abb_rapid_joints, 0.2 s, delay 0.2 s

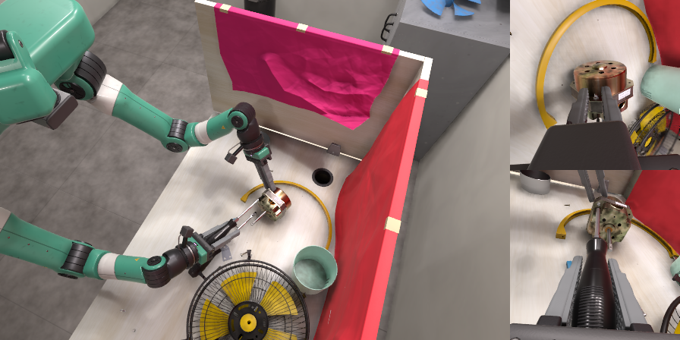R joints -14 16 89 -127 61 -70, 446 83 807, 43 82 -37, 90 -37 22, 33. L joints 18 34 94 -154 102 -120, 503 249 834, 49 -30 -82, 76 -31 57, 16. Torso joints 153. Base. Camera 641 -186 1714, -20 46 -86, 92 39 0
T_ROB_R: MoveAbsJ [-13.5,16.1,89.4,-126.7,60.9,-70.1], vmax, fine, tool0;
T_ROB_R: g_MoveTo 32.5;
T_ROB_L: MoveAbsJ [17.7,33.8,93.9,-153.5,101.8,-120.3], vmax, fine, tool0;
T_ROB_L: g_MoveTo 16.4;
Set_torso [153.1];
Set_base [0.0,0.0,0.0];

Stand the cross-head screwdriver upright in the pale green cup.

T_ROB_R: MoveAbsJ [-13.8,16.6,89.0,-126.9,60.9,-69.6], vmax, fine, tool0;
T_ROB_R: g_MoveTo 23.0;
T_ROB_L: MoveAbsJ [16.9,33.4,92.9,-154.1,100.0,-120.4], vmax, fine, tool0;
Set_base [0.0,0.1,0.0];
